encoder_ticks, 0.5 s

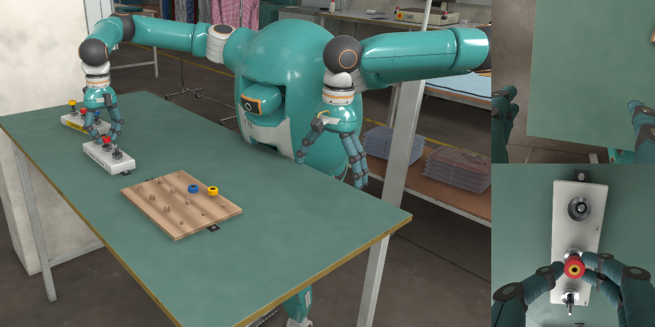R joints 100 77 -75 104 98 -85 -132, 498 -272 72, 0 1 -100, -100 -1 0, 18, tips 0 -18 146, 12 18 147, -12 16 147. L joints 86 111 -56 128 -70 87 -48, 352 361 139, 0 0 -100, 0 -100 0, 126, tips 0 75 145, 12 -74 147, -12 -74 147. Torso joints 427. Camera 1068 763 531, -67 -60 -43, -67 74 2
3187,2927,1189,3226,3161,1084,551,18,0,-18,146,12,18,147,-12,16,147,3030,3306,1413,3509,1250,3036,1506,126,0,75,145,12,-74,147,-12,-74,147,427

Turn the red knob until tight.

3203,2932,1158,3227,3167,1100,1273,1,0,-8,142,12,9,144,-12,10,144,3027,3303,1410,3509,1247,3033,1507,126,0,75,145,12,-74,147,-12,-74,147,429
